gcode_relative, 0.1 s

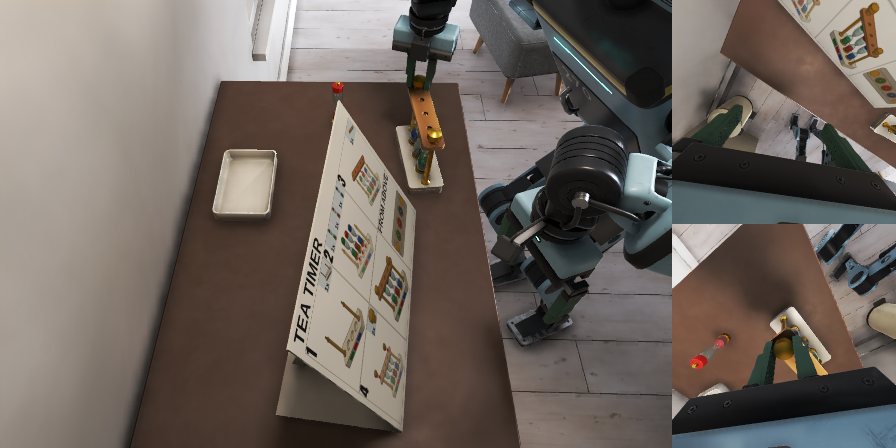R 422 -147 151, 0 0 -100, -77 64 0, 25. L 494 337 207, 0 0 -100, 0 -100 0, 110. Base. Camera 848 589 809, -19 -56 -80, -94 33 -1

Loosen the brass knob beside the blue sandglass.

T1 G91 G1 X0.0 Y0.0 Z0.0 A0.0 B0.0 C0.0 S16.2
